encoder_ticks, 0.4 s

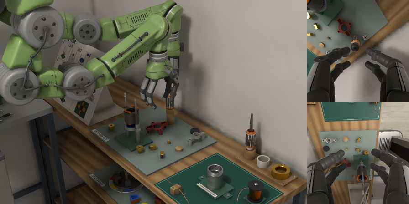R joints 3 -31 94 52 117 152 -67, 456 -214 238, 0 1 -100, -100 -1 0, 57, tips 18 -36 146, 18 37 146, -18 37 146, -18 -37 146. L joints -23 53 11 37 135 127 26, 640 -45 215, -1 1 -100, 68 74 0, 33, tips 18 25 147, 18 -25 147, -18 -25 147, -18 25 147. Torso joints 799. Base. Camera -329 -1300 927, 51 73 -46, 81 -59 -5
2079,1699,3114,2636,3378,3781,1289,57,18,-36,146,18,37,146,-18,37,146,-18,-37,146,1781,2655,2175,2464,3583,3491,2344,33,18,25,147,18,-25,147,-18,-25,147,-18,25,147,799,0,0,2048

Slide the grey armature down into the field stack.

2101,1720,3095,2652,3327,3834,1218,57,18,-36,146,18,37,146,-18,37,146,-18,-37,146,1769,2683,2154,2433,3610,3444,2430,34,18,25,147,18,-25,146,-18,-25,147,-18,25,147,797,0,0,2048
